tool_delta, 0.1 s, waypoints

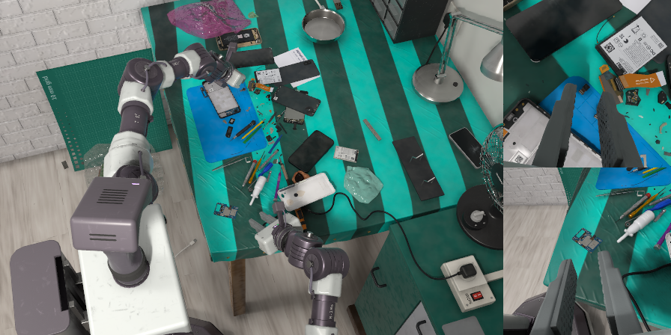R 23 1418 700, -50 57 65, 80 0 61, 24. L -27 1518 1264, 36 80 49, 77 5 -64, 24. Camera 1557, 1 86 52, 100 -1 0

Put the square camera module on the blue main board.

R500500501 L503495501491508522501
